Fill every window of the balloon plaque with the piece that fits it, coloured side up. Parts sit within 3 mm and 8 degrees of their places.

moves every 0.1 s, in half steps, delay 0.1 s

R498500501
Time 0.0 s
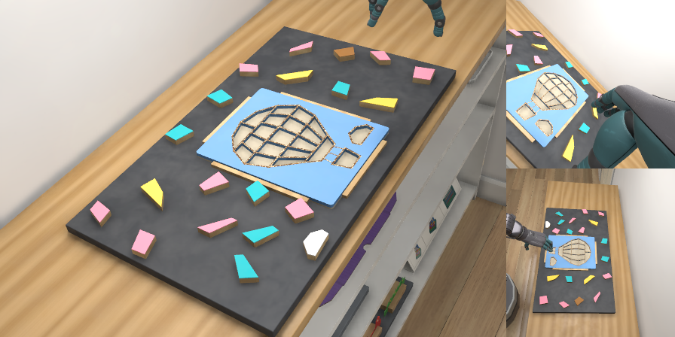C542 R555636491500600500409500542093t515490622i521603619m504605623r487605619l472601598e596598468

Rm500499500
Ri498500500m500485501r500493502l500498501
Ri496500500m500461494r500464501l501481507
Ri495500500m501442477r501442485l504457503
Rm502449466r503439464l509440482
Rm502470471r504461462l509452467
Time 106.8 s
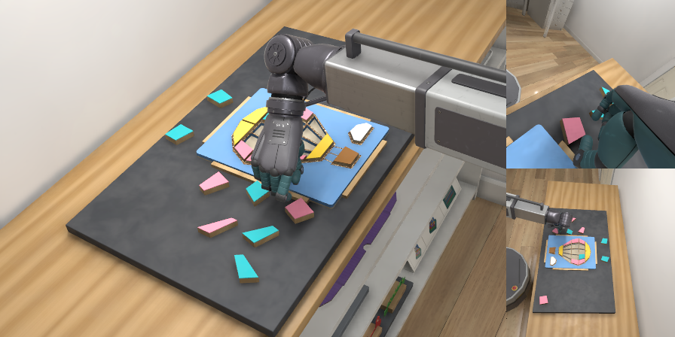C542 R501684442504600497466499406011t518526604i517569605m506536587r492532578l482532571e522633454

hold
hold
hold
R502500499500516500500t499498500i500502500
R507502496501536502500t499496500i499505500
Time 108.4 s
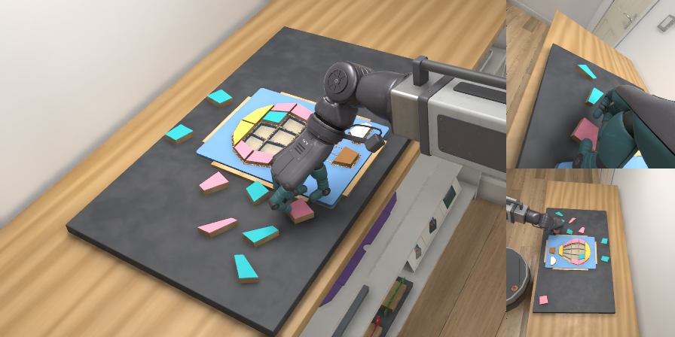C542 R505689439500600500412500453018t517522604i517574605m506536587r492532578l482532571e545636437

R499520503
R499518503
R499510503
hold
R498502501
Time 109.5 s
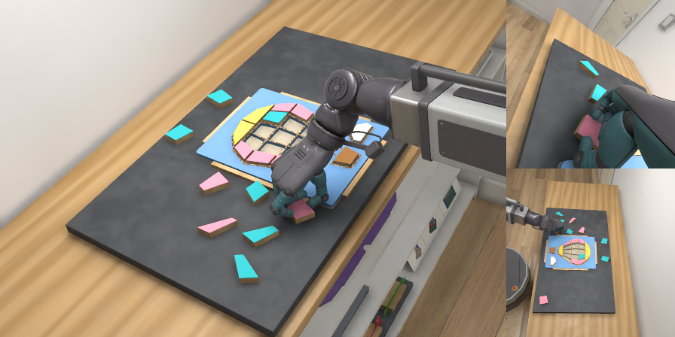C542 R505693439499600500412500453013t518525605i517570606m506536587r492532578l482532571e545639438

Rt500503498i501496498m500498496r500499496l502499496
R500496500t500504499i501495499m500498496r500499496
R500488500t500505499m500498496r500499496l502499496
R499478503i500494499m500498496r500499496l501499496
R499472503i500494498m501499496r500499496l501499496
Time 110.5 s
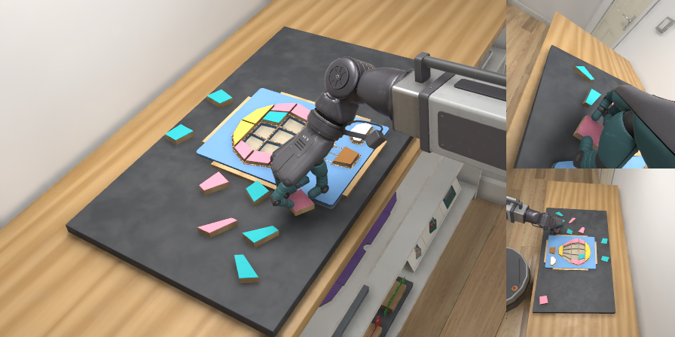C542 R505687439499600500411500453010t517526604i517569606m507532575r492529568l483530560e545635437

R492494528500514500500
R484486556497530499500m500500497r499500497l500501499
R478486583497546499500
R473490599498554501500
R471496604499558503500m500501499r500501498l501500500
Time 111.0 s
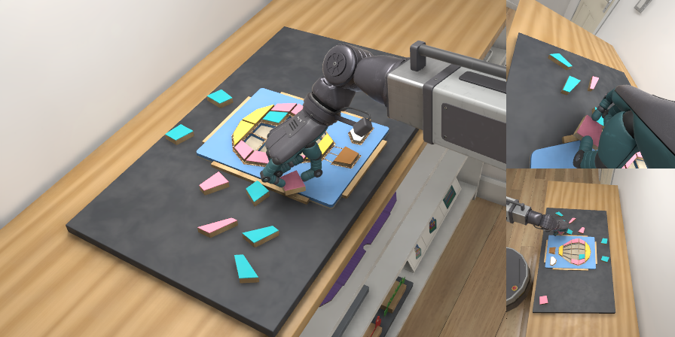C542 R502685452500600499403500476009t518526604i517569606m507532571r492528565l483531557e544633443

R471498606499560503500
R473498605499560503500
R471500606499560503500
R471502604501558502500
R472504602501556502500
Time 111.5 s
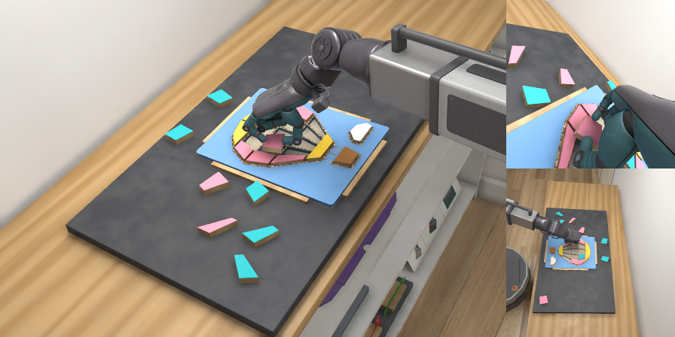C542 R495684479497600496404498528010t517526604i517569606m507532570r492529564l483531557e540633456

R478510583501548502500
R484514560501536502500
R492510532503520501500
hold
hold
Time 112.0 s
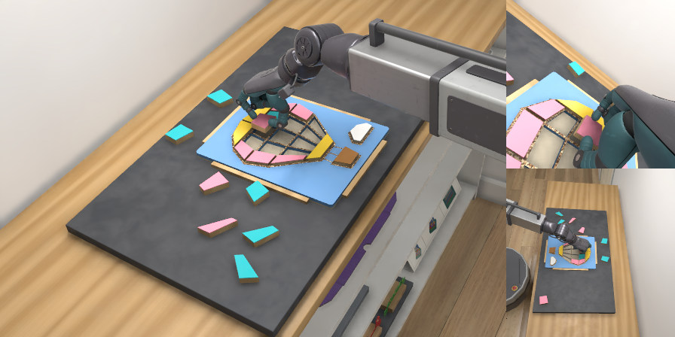C542 R490686495494600497418497557010t518526604i517569606m507532570r492529564l483531557e533635464

hold
R498508501
R498514501
R500514500
R500510500
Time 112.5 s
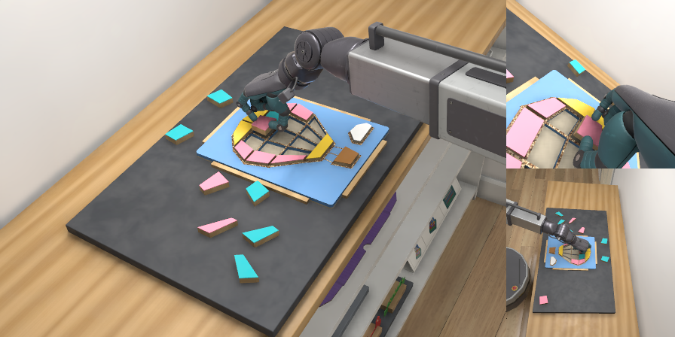C542 R490688495494600498418497557010t518526604i517569606m507532570r492529564l483531557e533637464

R500508500
R498508501
R498508501
R499506503t500504499i501495498
R500504500t500501499i500498499r500500499
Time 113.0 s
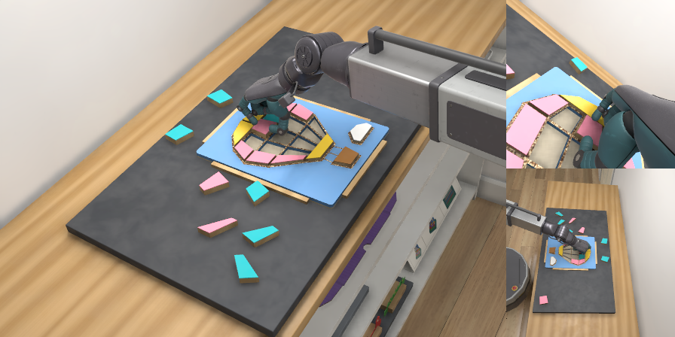C542 R490690495494600498418497557010t518526604i517569606m507532570r492529564l483531557e533639464

R500502500499502498500t500499500i500501500r499500500l499500500
Rr499500500l499500500
R498500501500500500500t500498500i500501500r500500499l501500500
Rt500498500i500503500m500501507r500500503l500501504
Rm500502509r500501506l501501508
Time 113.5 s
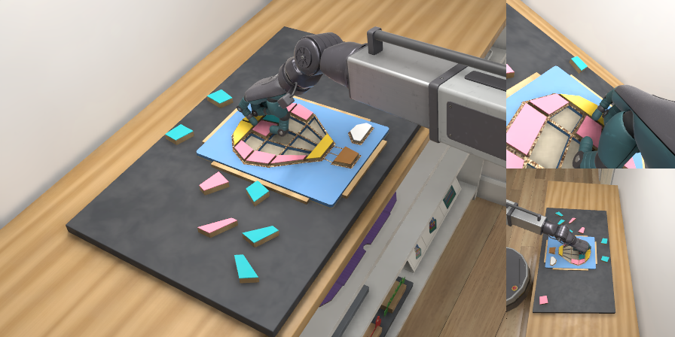C542 R490691495495600498418497557012t518524604i517570606m507532570r492529564l482531557e533639464

Rm500502509l500500506
Rm499503508l500501508
Rm499502507r500501503l500501505
Rm500502506r500501503l500502504
Rt499500500m500501503r500501503l500501502
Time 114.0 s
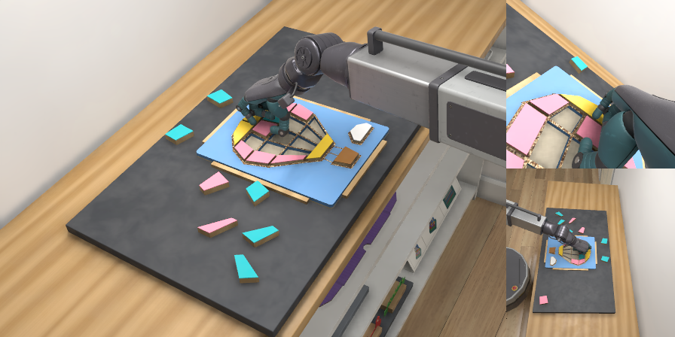C542 R490691495495600498418497557016t518523604i517573606m506536584r492530573l482532566e533639464

Rm500500502r499501503l500501502
R500498500t499499501i499501500m500500501
R500490500t499496501i499504499r500500502
R496482506500502500500r500500502l501500501
R481476525499510498500
R461476548501518497500i500501500l501500502
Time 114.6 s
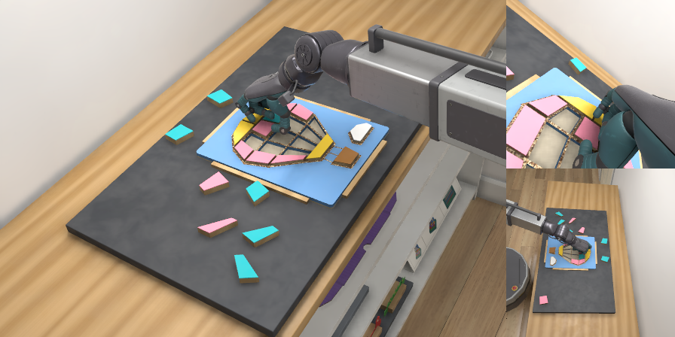C542 R490689495495600498418497558020t516520605i517576605m506536586r491531577l482533569e533637464

R443486571501526496500l500500501
R430498584501530496500l500500501
R427502591503534495500l500500501
R430506588503534495500
R441514572503528497500
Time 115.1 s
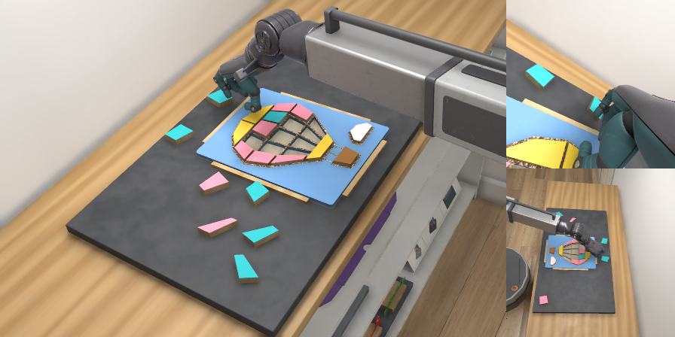C542 R476686513498600499434500575022t516520606i517577605m506536586r491531578l482532570e515635477

R456524552501520497500
R478518528502512499500
hold
hold
R500500500
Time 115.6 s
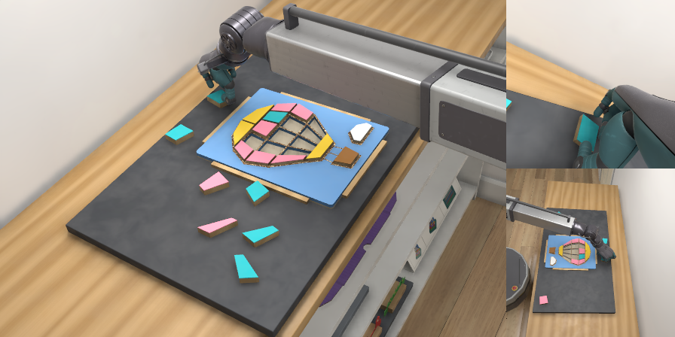C542 R467689525500600500446500584022t516520606i517577605m506536586r491531578l482532570e502638485

R500502500
R500510500
R500516500
R500516500
R500512500
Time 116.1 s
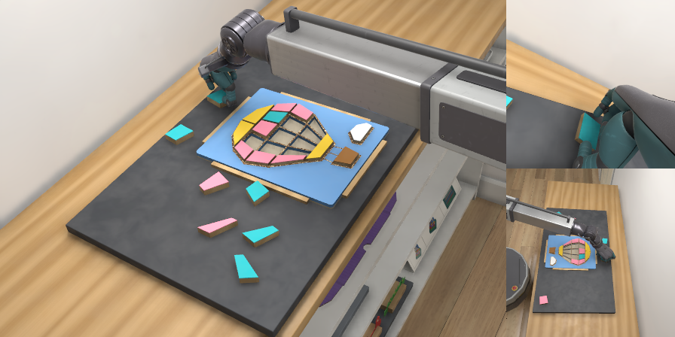C542 R467691525500600500446500584022t516520606i517577605m506536586r491531578l482532570e502639485

hold
hold
Rt501501499i500499500
Rt501504498i500495500
hold
Rt501505499i501495500
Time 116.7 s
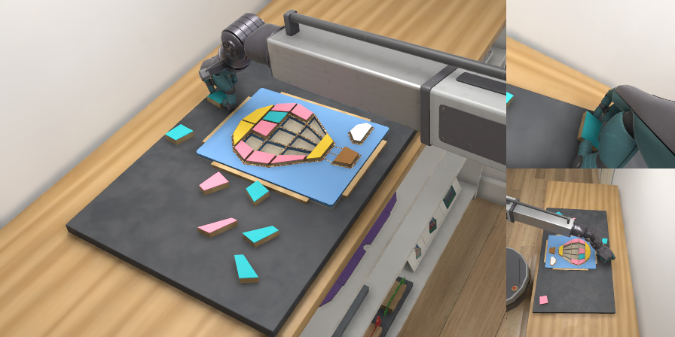C542 R467692525500600500446500584019t517521605i517575605m506536586r491531578l482532570e502640485

Rt500501500i500499500
Rt500503499i500497499m500499498r500499497l501500499
Rt500505499i500496499m500498496r500499496l501499496
R498496501m500498496r500499496l502499496
R498488501t500506499i501495499m500498496r500499496l502499496
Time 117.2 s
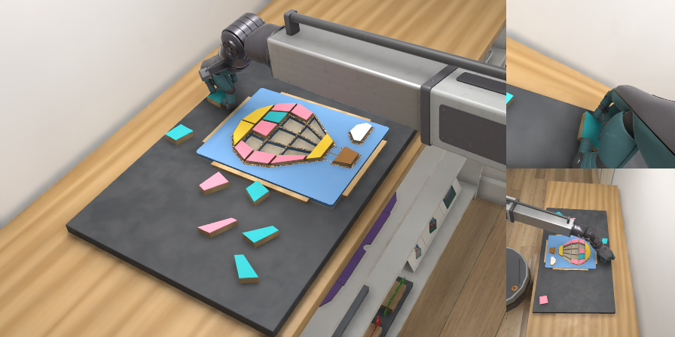C542 R467692525500600500446500584015t517523604i517572605m506535585r491531577l482532568e502640485

R498478501m500498496r500499496l502500496
R500470500i501494498m500499496r500499496l501499496
R501478502m500499496r500499496l501499496
R501490502m500499496r500499496l500499496
Rm500499496r500499496
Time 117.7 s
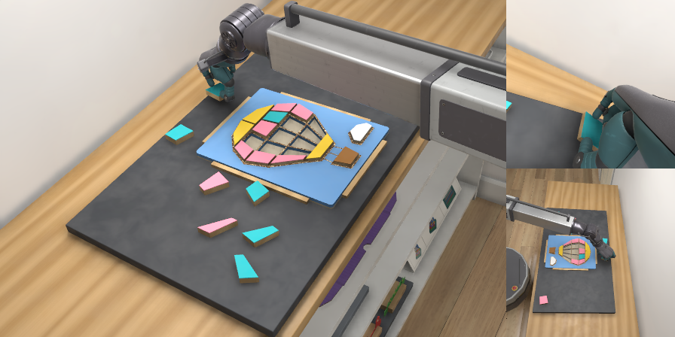C542 R467687525500600500446500584014t517524605i517573605m506533578r492529572l484530562e502636485

Rm500499496r500499496
R503498495m500500496r500500496l500501498
R516492472500494500500
R531484446500486500500m500500497r500500496
R547484419499478503500
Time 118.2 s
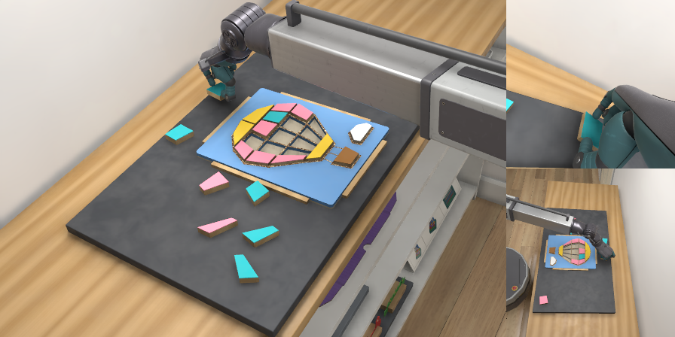C542 R468686523500600500445500584013t517524605i517573605m507532572r492529567l483531557e503635483

R558490406499474503500
R562496400499474503500
R562500398499474503500
R563502396497472503500
R560502401497472503500
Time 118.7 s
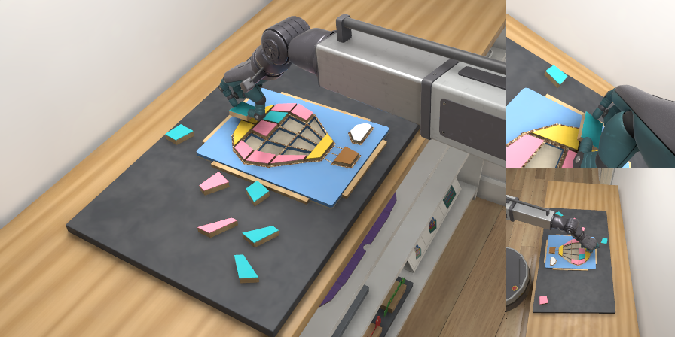C542 R483684499497600500429498570013t517524605i517573605m507532571r492528565l483531557e523633464

R549508419497478503500
R535516440499484503500
R519514469498492501500
hold
hold
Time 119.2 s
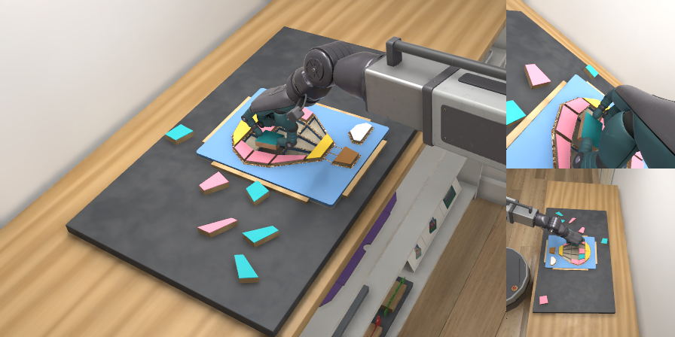C542 R494686480495600499418496557013t517524605i517573605m507532571r492528565l483531557e538635449

hold
R498506501
R500514500
R500514500
R500512500
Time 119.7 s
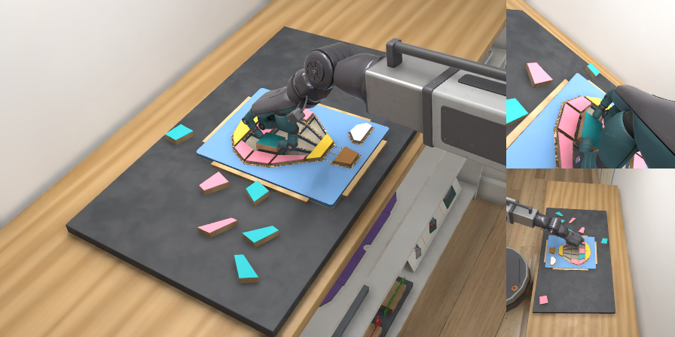C542 R494688480495600498418497557013t517524605i517573605m507532571r492528565l483531557e537636450

R498510501
R498508501
R498506501
R500506500t500504499i500496499m500501499
Rt500501500i500498500m500500499r500500499
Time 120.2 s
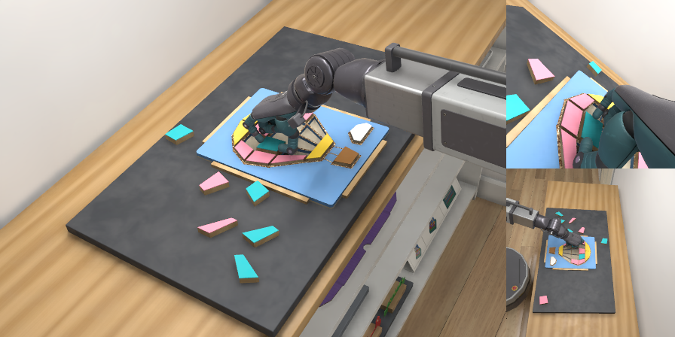C542 R494690480495600498418497557013t517524605i517573605m507532571r492528565l483531557e537638450

Rt500499500i500501500m500500501r500500501
Rm500500501r499500500
Rt500498500r500500499
Rt500497501i500502500m500501506r500500503l500500505
Rm500502509r500501506
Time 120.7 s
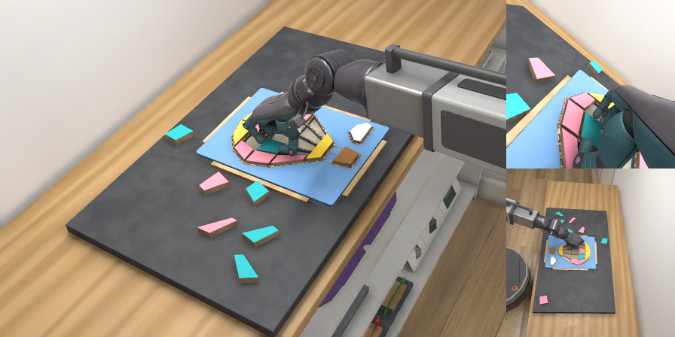C542 R494691480495600498418497557015t517523605i517574605m507532571r492528566l483531557e538639450

Rm500502509l499501510
Rt500499500m500503509l499501506
Rm500502507r500501503l500500503
Rm500502505r500501503l500501502
Rm500501503r500501503l500501502
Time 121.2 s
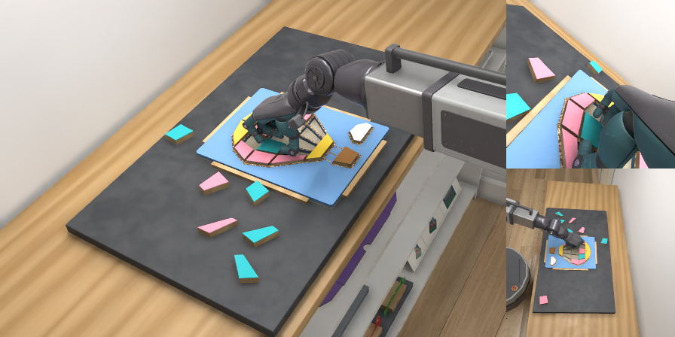C542 R494691480495600498418497557019t517521605i517575605m507535584r492529573l482531565e537638450

Rr500501503l500501502
Rr500501503l500501504
R499492503
R497482497t500501499i500498500
R490476468499506498500t500502499i500497499m500500499
R480476433501516496500t500501500i500498500m499500500
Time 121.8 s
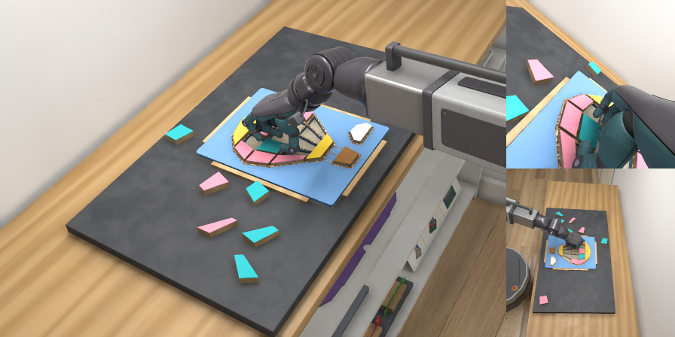C542 R494689480495600498418497557020t517521605i517575605m507536587r492531578l482533570e537637450

R470486400503524495500t500501500
R465500387503526495500m500500501
R470516400501522496500
R478524427499518496500
R488518462
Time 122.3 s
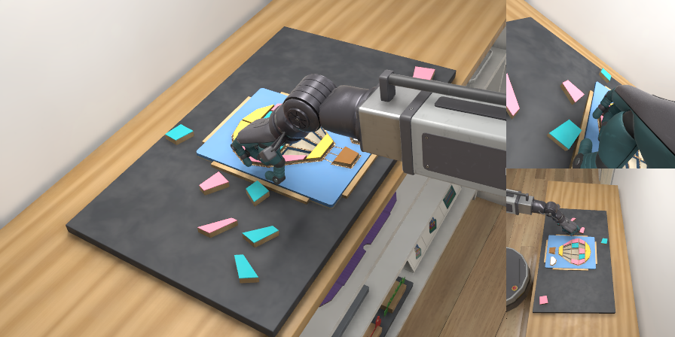C542 R487687456499600500430499571017t517522605i517573605m506536587r492531578l482533570e530635425

hold
hold
R499500503500500500500
hold
hold
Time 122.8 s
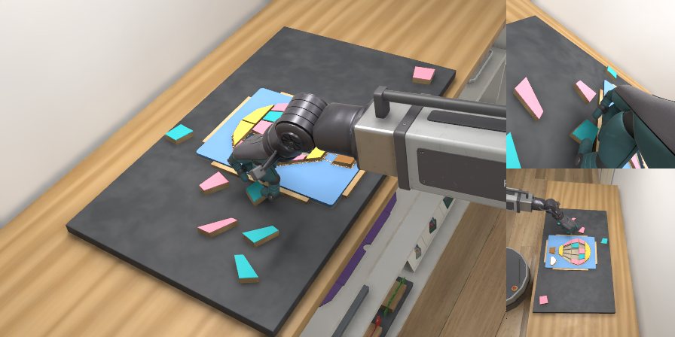C542 R486689452500600500433500574017t517523605i517573605m506536587r492531578l482533570e528636420

R501512502
R500520500
R498518501
R498510501
hold
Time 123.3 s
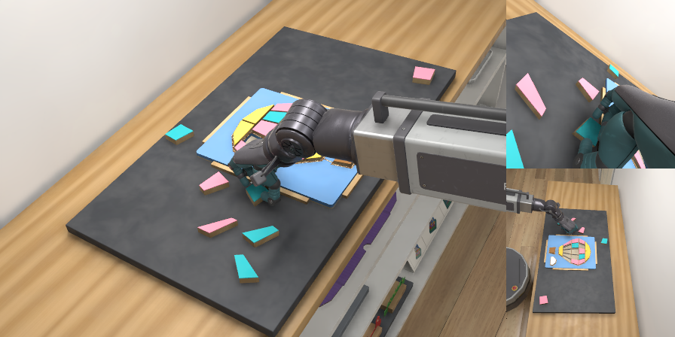C542 R486692451500600500433500574017t517523605i517573605m506536587r492531578l482533570e528638420

hold
Rt500502499i500498500
Rt501505499i501495500
hold
Ri500495500
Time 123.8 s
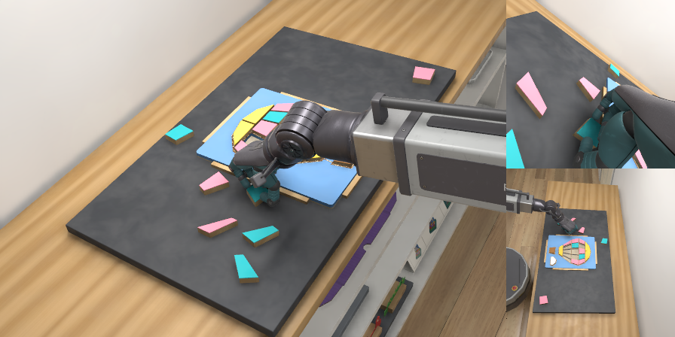C542 R486692451500600500433500574013t517525604i517571606m506536587r492531578l482533570e528639420

Rt500500499i500498499m500500499
Rt499502499i500496498m500499497r500499496l501499498
Rt500503499m500498496l502499496
R499496503t500505498i501495498m500498496r500499496
R499488503t500506498m500498496r500499496l502499496
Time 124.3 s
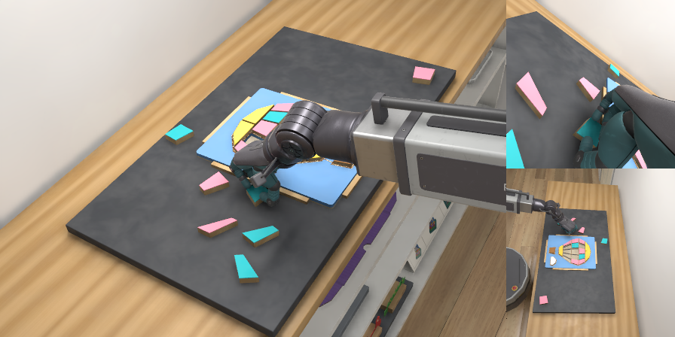C542 R486692451500600500433500574011t517525604i517569605m506535584r492530575l483532567e528639420

R499478503i501494498m500498496r500499496l501499496
R500472500m500499496r500499496l501499496
R500478500m500499496r500499496l501499496
Rt500505498m500499496r500499496l501500496
R499500503m500499496r500499496
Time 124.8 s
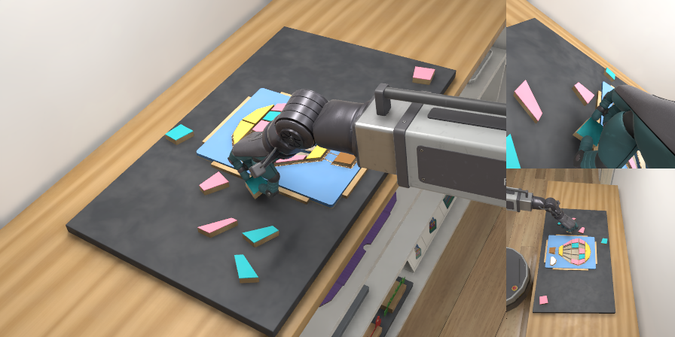C542 R486687451500600500433500574010t517526604i517569605m507533578r492529570l484530561e528635420

Rm500499496r500499496
Rm500500496r500500496l500500498
hold
R499494515500498500500
R497484543500492500500m500501498r499500497
R496482573501488502500
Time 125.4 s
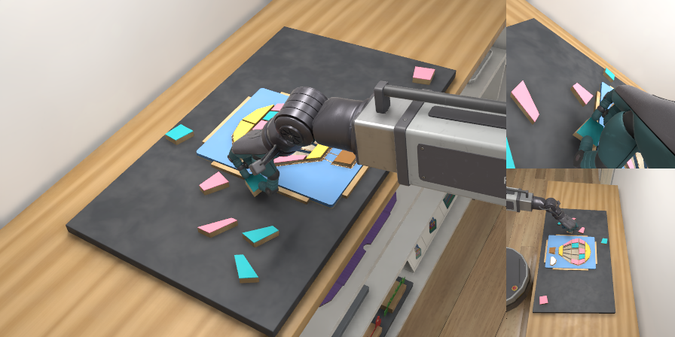C542 R486686453500600500432500573010t517526604i517569605m507532572r492528565l483530557e528634421

R497490594499484504500
R496498604499482504500
R497498608499480504500
R498504597501482504500
R499514576501488502500
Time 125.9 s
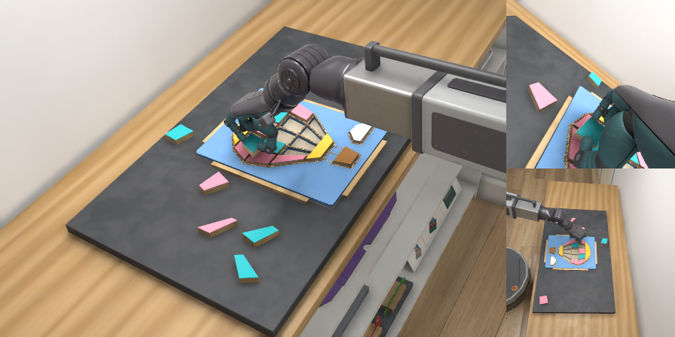C542 R485684478497600499421498561010t517526604i517569605m507533570r492528564l483530556e528633444

R498516547501492502500
R499508521
R499502504
hold
hold
